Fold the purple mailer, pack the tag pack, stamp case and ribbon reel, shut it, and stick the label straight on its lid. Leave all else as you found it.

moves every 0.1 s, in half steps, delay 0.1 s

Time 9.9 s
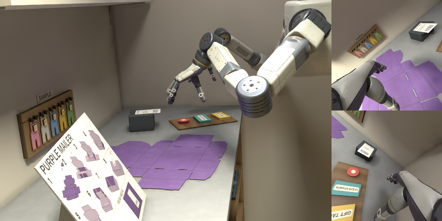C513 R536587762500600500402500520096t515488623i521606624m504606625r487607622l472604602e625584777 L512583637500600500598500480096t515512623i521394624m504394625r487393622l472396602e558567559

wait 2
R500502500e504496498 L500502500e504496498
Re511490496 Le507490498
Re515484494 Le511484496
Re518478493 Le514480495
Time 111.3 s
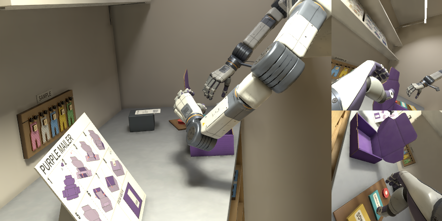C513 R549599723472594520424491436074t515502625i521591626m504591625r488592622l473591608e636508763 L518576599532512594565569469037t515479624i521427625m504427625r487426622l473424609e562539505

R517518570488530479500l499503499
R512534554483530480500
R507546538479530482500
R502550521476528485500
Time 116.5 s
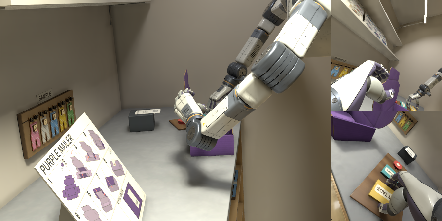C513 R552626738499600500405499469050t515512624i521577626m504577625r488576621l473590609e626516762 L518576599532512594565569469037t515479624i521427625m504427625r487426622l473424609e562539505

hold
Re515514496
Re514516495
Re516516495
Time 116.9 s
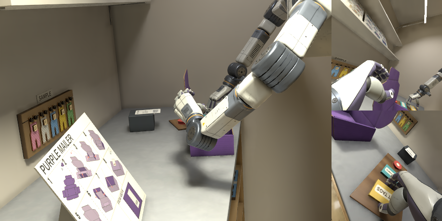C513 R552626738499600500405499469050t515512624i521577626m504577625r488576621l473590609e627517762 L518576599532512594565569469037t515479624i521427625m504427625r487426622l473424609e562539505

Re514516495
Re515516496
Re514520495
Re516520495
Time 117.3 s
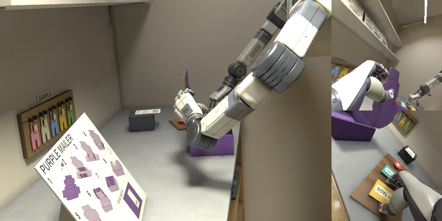C513 R552626738499600500405499469050t515512624i521577626m504577625r488576621l473590609e631520762 L518576599532512594565569469037t515479624i521427625m504427625r487426622l473424609e562539505

hold
Re514518495
Re519518494
Re520524493
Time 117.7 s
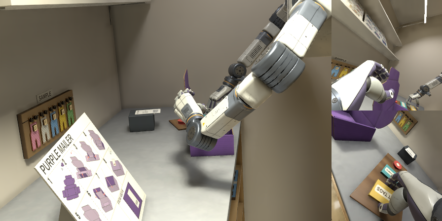C513 R552626738499600500405499469050t515512624i521577626m504577625r488576621l473590609e633523761 L518576599532512594565569469037t515479624i521427625m504427625r487426622l473424609e562539505

R500504500e516524492
R500494500501494498500e514512495
R502472501501480498500e509490502
R497450500500466500500
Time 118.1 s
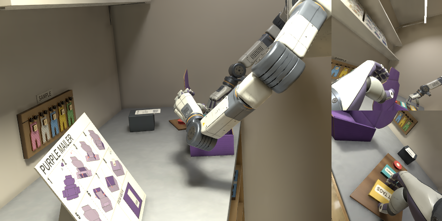C513 R553626738500600500405500468050t515512624i521577626m504577625r488576621l473590609e637526760 L518576599532512594565569469037t515479624i521427625m504427625r487426622l473424609e562539505

R496438499500458500500
R495440494500456500500
R494446488500456500500
R490454480499458502500
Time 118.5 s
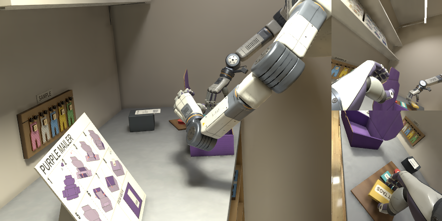C513 R552616738500600501417500445050t515512624i521577626m504577625r488576621l473590609e638521761 L518576599532512594565569469037t515479624i521427625m504427625r487426622l473424609e562539505

R486458472498458499500
R482464467498458499500
R479472462500458500500
R478476456500458500500
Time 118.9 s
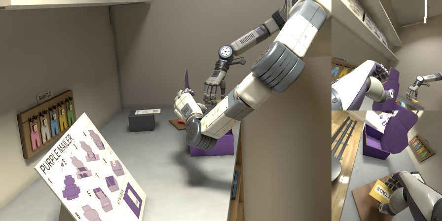C513 R550607733500600500436500423050t515512624i521577626m504577625r488576621l473590609e635523761 L518576599532512594565569469037t515479624i521427625m504427625r487426622l473424609e562539505

R479480452500458500500
R479482442500462500500
R479486424500468500500
R479490404500478500500t500518497m500495498r500498500
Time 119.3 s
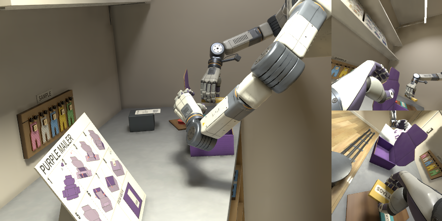C513 R546603723499600500460500408050t515512624i521577626m504577625r488576621l473590609e629530759 L518576599532512594565569469037t515479624i521427625m504427625r487426622l473424609e562539505

R483496390498486499500
R485498384500490500500e456538479
R487500380500492500500e451538476
R486500382500492500500e447542470
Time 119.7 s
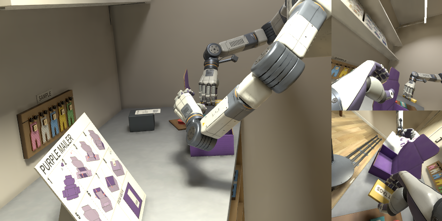C513 R542602703500600500472500404050t515512624i521577626m504577625r488577622l473590609e620538755 L518576599532512594565569469037t515479624i521427625m504427625r487426622l473424609e562539505

R488502379498492499500e442548464
R487502378500490500500
R487506380500490500500
R486520389499492502500
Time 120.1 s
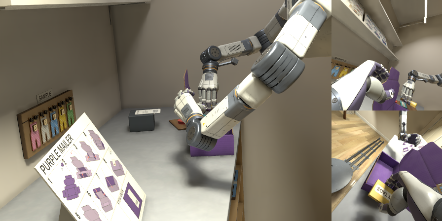C513 R540602679500600500477500403050t515512624i521577626m504577625r488577622l473590609e609547748 L518576599532512594565569469037t515479624i521427625m504427625r487426622l473424609e562539505

R486550412499494502500
R487578438
R488592469500498500500
R492584491
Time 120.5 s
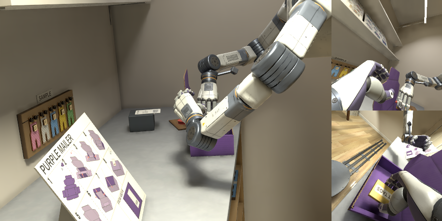C513 R537611660500600500482500402050t515512624i521577626m504577625r488577622l473590609e600557737 L518576599532512594565569469037t515479624i521427625m504427625r487426622l473424609e562539505

R494566501
R496550502
R497534500
R497520500
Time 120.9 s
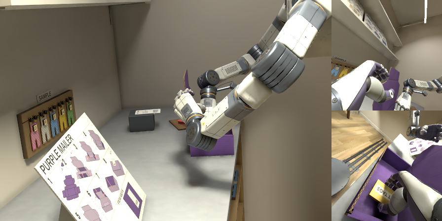C513 R536625659500600500482500402050t515512624i521577626m504577625r488577622l473590609e600562732 L518576599532512594565569469037t515479624i521427625m504427625r487426622l473424609e562539505

R499510502
hold
hold
R500502500t500511499i500493499m500497499r500499500
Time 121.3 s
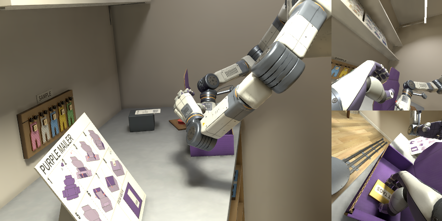C513 R535627659500600500482500402050t515512624i521577626m504577625r488577622l473590609e600563732 L518576599532512594565569469037t515479624i521427625m504427625r487426622l473424609e562539505

Rt500502500i500499500m500499500r500499500
Rt500498500i500502500m500502500r500502500l500502499
Rt500497500i500504500m500504500r500504500l500504499
Rt500494500i500511500m500509500r500511500l500507497
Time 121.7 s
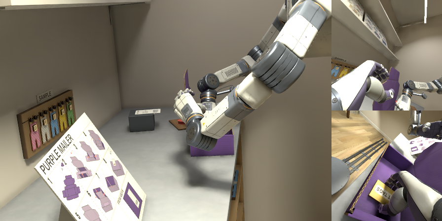C513 R535627659500600500482500402053t515510624i521578625m504578625r488578622l473590609e600563732 L518576599532512594565569469037t515479624i521427625m504427625r487426622l473424609e562539505

Rt500493500i500513500m500509500r500510500l499505498
Rt500497500i500512499l499500500
Ri500508499l500495502
Rt500499500i500505499m500504500r500503500l500497501
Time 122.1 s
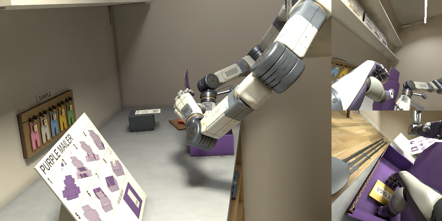C513 R535628659500600500482500402070t515504624i521591625m504587625r487588622l472595607e600563732 L518576599532512594565569469037t515479624i521427625m504427625r487426622l473424609e562539505

Ri500500501m500505501r500503500
Ri500497501m500505501
Rm500504501l501499500
R500484500500504500500t500498500i500499500m500505500r500502500l501500500
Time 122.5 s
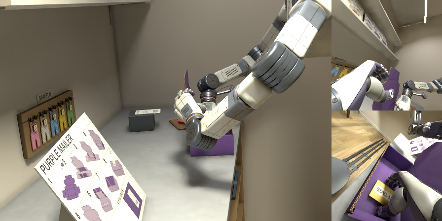C513 R535627659500600500482500402073t515503624i521592626m504590625r487591622l472592608e600563732 L518576599532512594565569469037t515479624i521427625m504427625r487426622l473424609e562539505

R503442500500518500500i500501500m500506500
R505404504500530500500t500499500m500502500
R508390516500536500500m500498500
R510404537500538500500l500501500
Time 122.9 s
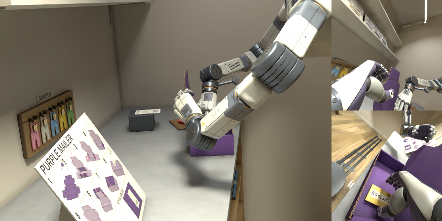C513 R536615660500600500469500405077t515501624i521592626m504595625r487593622l473592608e602560735 L518576599532512594565569469037t515479624i521427625m504427625r487426622l473424609e562539505

R513432570500540500500
R515462596501538498500l499501500
R518480613501538498500
R515488616500536500500
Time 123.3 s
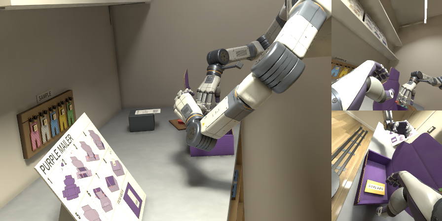C513 R538603674500600500445500416076t515501624i521592626m504593625r487593622l472594608e611552746 L518576599532512594565569469037t515479624i521427625m504427625r487426622l473424609e562539505

R514492618500536500500
R508492616500534500500
R495492616500536500500
R484492615500536500500
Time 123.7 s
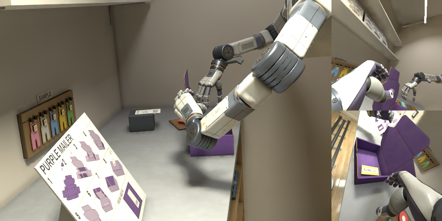C513 R541600698500600500426500432076t515501624i521592626m504593625r487593622l472594608e625539755 L518576599532512594565569469037t515479624i521427625m504427625r487426622l473424609e562539505

R472492614500536500500
R466494612500536500500
R463502610500538500500
R468518593501536498500
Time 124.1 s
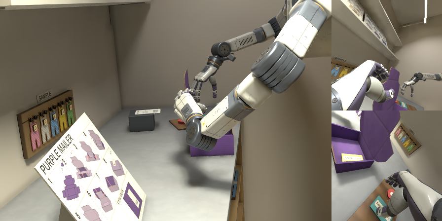C513 R535599720500600499412500453076t515501624i521592626m504593625r487593622l472594608e631531758 L518576599532512594565569469037t515479624i521427625m504427625r487426622l473424609e562539505

R478544566501536498500
R488560536502530501500
R498560513502524501500
R499548504502516501500
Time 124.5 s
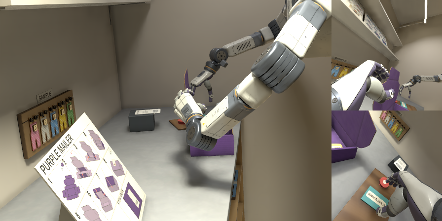C513 R531608732500600500403500474076t515501624i521592626m504593625r487593622l472594608e630534757 L518576599532512594565569469037t515479624i521427625m504427625r487426622l473424609e562539505

R501534498500510500500e496516492
R500522500500506500500e496508495
R500512497e498502499
hold
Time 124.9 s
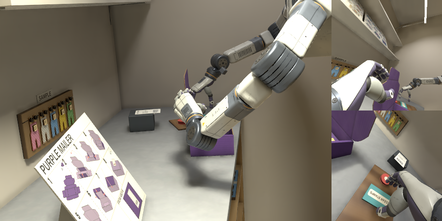C513 R531614732500600500402500481076t515501624i521592626m504593625r487593622l472594608e630538756 L518576599532512594565569469037t515479624i521427625m504427625r487426622l473424609e562538505

R500500500502500501500
hold
hold
hold
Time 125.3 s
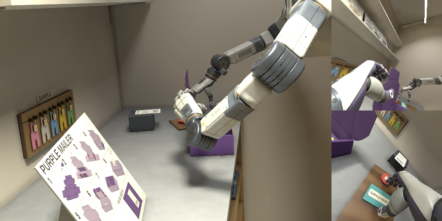C513 R531614732500600500402500481076t515501624i521592626m504593625r487593622l472594608e630538756 L518576599532512594565569469037t515479624i521427625m504427625r487426622l473424609e562539505

hold
hold
R501498498
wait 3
R499528502
R499552504
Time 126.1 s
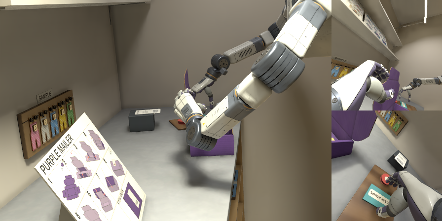C513 R531614732500600500402500481076t515501624i521592626m504593625r487593622l472594608e630538756 L518576599532512594565569469037t515479624i521427625m504427625r487426622l473424609e562539505

R500560503
R499544502
R500532500
R501522498
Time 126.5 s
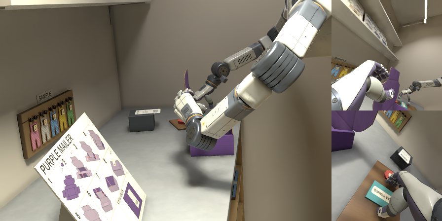C513 R531623732500600500402500481076t515501624i521592626m504593625r487593622l472594608e628543753 L518576599532512594565569469037t515479624i521427625m504427625r487426622l473424609e562539505

R500512500
hold
hold
Rt500506500i500496500m500495500r500495500l500496502
hold
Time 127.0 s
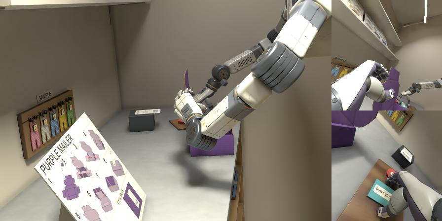C513 R531626732499600500402500481076t515501624i521592626m504592625r487593622l472594608e628544752 L518576599532512594565569469037t515479624i521427625m504427625r487426622l473424609e562539505

Rt500506500i500496500m500495500r500495500
Rt500505500i500496500m500495500r500495500l500494500
Rt500505500i500496500m500495500r500495500
Rt500505500i500496500m500495500r500495500l500495500
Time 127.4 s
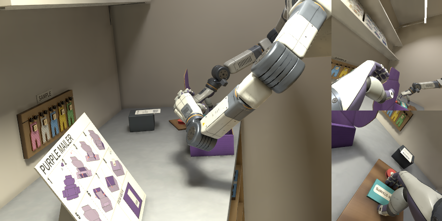C513 R531626732499600500402500481064t515508624i521587626m504587625r487586622l472588609e628544752 L518576599532512594565569469037t515479624i521427625m504427625r487426622l473424609e562539505

Rt500504500i500496500m500495500r500495500l500495500
Rt500504500i500496500m500495500r500495500l500494500
Rt500499500i500495500m500495500r500501500l500495500
Rm500501500l500494500
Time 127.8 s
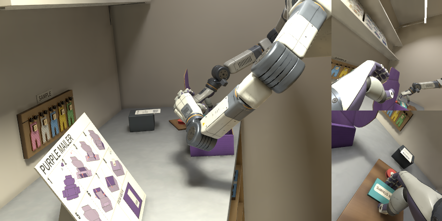C513 R531626732499600500402500481056t515511624i521583626m504582625r487581622l472580609e628544752 L518576599532512594565569469037t515479624i521427625m504427625r487426622l473424609e562539505

Ri500495500m500501500l500494500
Rt500502500i500499500m500499500r500499500l500501500
Rt500509500i500497500m500497500r500499500
Rt501516498i500493499m500495499r500498500
Rt501519498i500491499m500495499r500498500
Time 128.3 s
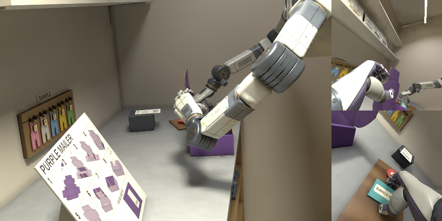C513 R531626732499600500402499481055t515511624i521581626m504581625r487582622l472577609e628544752 L518576599532512594565569469037t515479624i521427625m504427625r487426622l473424609e562539505

Rt501517498i500490499m500494499
Rt500517498i500488499m500493499r500497500l500499500
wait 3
R502480501500484500500
R502458501500468500500
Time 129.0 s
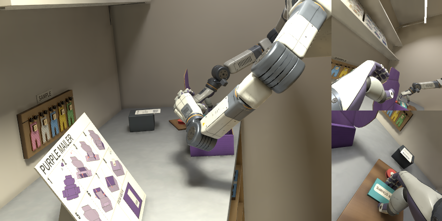C513 R531626732499600500402500481053t516513624i521581626m504581625r487581622l472577609e628544752 L518576599532512594565569469037t515479624i521427625m504427625r487426622l473424609e562539505

R500440500500460500500
R502442494500458500500
R504446491500458500500
R508452486500458500500
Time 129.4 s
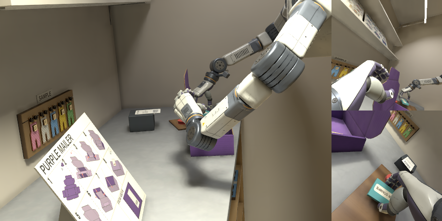C513 R531617732500600500409500458053t516512624i521580626m504580625r487580622l472577609e627537756 L518576599532512594565569469037t515479624i521427625m504427625r487426622l473424609e562539505

R512458477498458499500
R516462472498458499500
R522468467500458500500
R525474464500460500500
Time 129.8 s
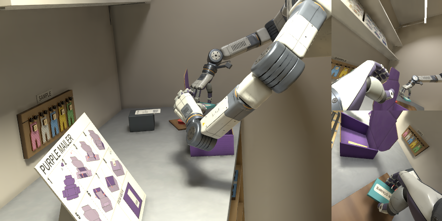C513 R534608728500600500425500434053t516512624i521580626m504580625r487580622l472577609e626534757 L518576599532512594565569469037t515479624i521427625m504427625r487426622l473424609e562539505

R527480458500460500500
R525482456500458500500
R523484452498458499500
R520486447498460499500
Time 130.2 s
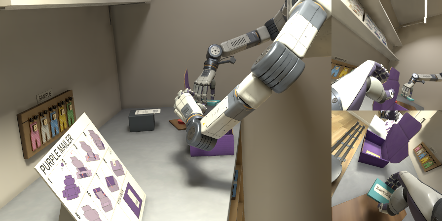C513 R539604720499600501447500415053t516512624i521580626m504580625r487580622l472577609e626533757 L518576599532512594565569469037t515479624i521427625m504427625r487426622l473424609e562539505

R514488425498468499500
R508492406500478500500
R501496388501486498500
R493498382500488500500
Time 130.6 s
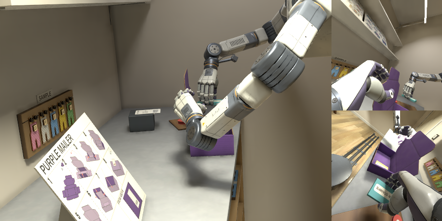C513 R542602706500600500467500406053t516512624i521580626m504580625r487580622l472577609e622537756 L518576599532512594565569469037t515479624i521427625m504427625r487426622l473424609e562539505

R487500380500488500500
R487502380500488500500
R487502380498490499500
R486508385498490499500
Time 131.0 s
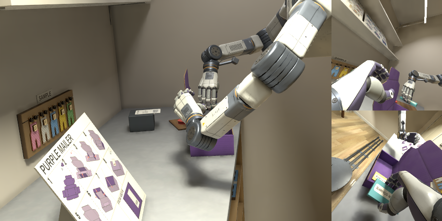C513 R540602683500600501475500403053t516512624i521580626m504580625r487580622l472577609e612546749 L518576599532512594565569469037t515479624i521427625m504427625r487426622l473424609e562539505

R485530396499490502500e442544447
R486554415499492502500
R488576446
R490580477500498500500
